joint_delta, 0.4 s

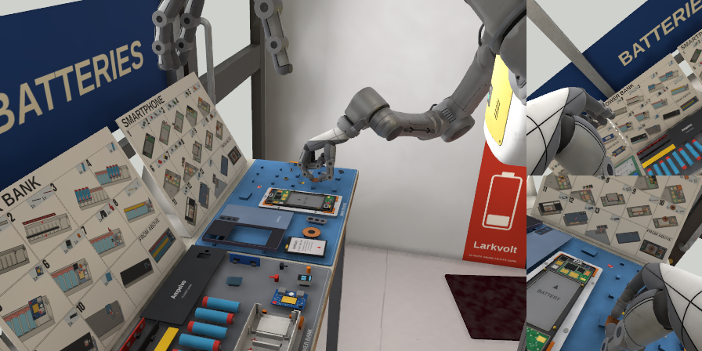R joints 10 39 -42 132 8 -77 67, 494 -159 884, 3 26 -97, 100 -5 2, 1, tips 18 39 122, 19 65 123, 7 47 73, -11 44 65. L joints 16 94 27 117 94 -94 33, 483 506 1346, 0 0 -100, -100 0 0, 104, tips 9 10 133, 25 -112 135, 6 -113 135, -11 -113 131. Torso joints 792. Base. Camera 299 1016 1464, 25 -87 -43, -96 -27 -1

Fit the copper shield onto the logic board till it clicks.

R524492474503475444492499t500502499i501497499m500500499r500500500 L500500501501500500501500 B500500500
